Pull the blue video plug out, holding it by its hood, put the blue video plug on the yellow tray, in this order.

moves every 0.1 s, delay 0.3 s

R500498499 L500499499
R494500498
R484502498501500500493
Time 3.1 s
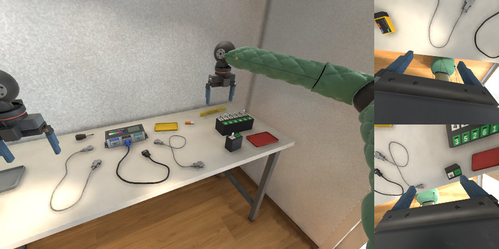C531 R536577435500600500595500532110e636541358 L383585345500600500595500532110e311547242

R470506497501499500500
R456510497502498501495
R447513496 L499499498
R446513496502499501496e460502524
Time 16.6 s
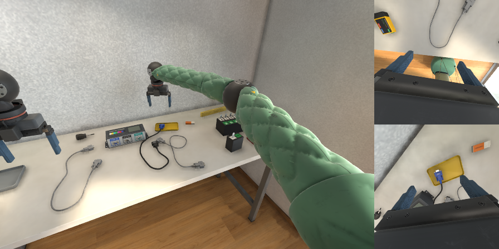C531 R457604481501599511600499492110e546550384 L384585345500600500595500532110e312547242

hold
hold
hold
hold
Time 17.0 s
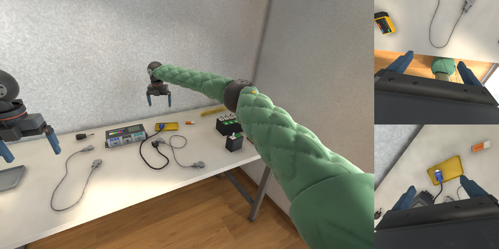C531 R457604481501599510600499492110e546550383 L384585345500600500595500532110e312547242

hold
hold
hold
hold
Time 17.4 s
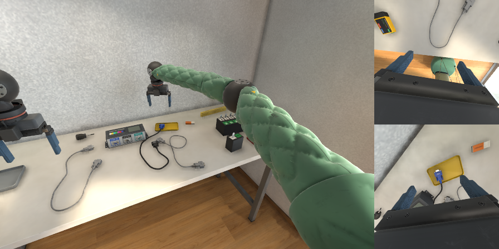C531 R457604481501599511600499492110e546550384 L384585345500600500595500532110e312547242

done
